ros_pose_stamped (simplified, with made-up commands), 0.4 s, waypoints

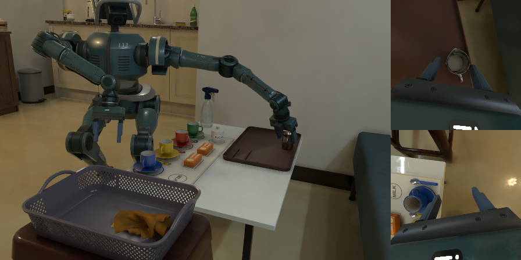R 489 86 122, 33 0 -94, 0 -100 0, 74. L 190 818 59, -35 34 -87, 70 71 0, 70. Base. Camera 1620 446 543, -95 -3 -31, -4 100 4
right_pose: {position: {x: 0.4893, y: 0.0860, z: 0.1219}, orientation: {x: 0.986, y: 0.002, z: 0.168, w: 0.000}}
right_gripper: {position: 0.0744}
left_pose: {position: {x: 0.1895, y: 0.8181, z: 0.0591}, orientation: {x: -0.367, y: -0.895, z: -0.096, w: 0.235}}
left_gripper: {position: 0.0695}
base: {forward: 0.0000, left: 0.0000, turn_left: 0.000}

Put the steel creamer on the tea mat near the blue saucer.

right_pose: {position: {x: 0.4895, y: 0.0857, z: 0.1221}, orientation: {x: 0.986, y: 0.002, z: 0.168, w: 0.000}}
left_pose: {position: {x: 0.1843, y: 0.8231, z: 0.0444}, orientation: {x: -0.366, y: -0.895, z: -0.096, w: 0.236}}
left_gripper: {position: 0.0445}
base: {forward: -0.0003, left: 0.0001, turn_left: 0.000}
